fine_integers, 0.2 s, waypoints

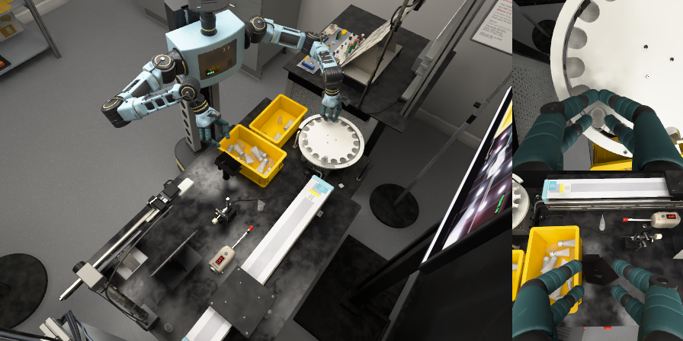R 468 -230 1065, 55 15 -82, 26 -97 0, 36, tips 19 -26 131, 19 26 131, -19 26 131, -19 -26 131. L 563 316 929, 27 2 -96, 16 -99 2, 0, tips 19 7 130, 19 -6 131, -19 -15 131, -19 16 131. Base. Camera 1145 -636 2110, -39 35 -85, 60 80 5
46771,-22969,106503,-29003,-3865,-9133,3578,1857,-2637,13107,1857,2561,13071,-1857,2558,13071,-1857,-2560,13070,56335,31558,92927,30987,2590,4371,0,1857,744,13049,1857,-564,13072,-1857,-1452,13057,-1857,1650,13108,0,0,0

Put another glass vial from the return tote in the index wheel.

46741,-22979,106515,-29022,-4013,-9056,3504,1857,-2656,13111,1857,2582,13056,-1857,2582,13056,-1857,-2584,13055,56316,31570,92932,30988,2594,4374,1078,1857,1744,13049,1857,-1664,13072,-1857,-1652,13057,-1857,1750,13008,5,35,-2
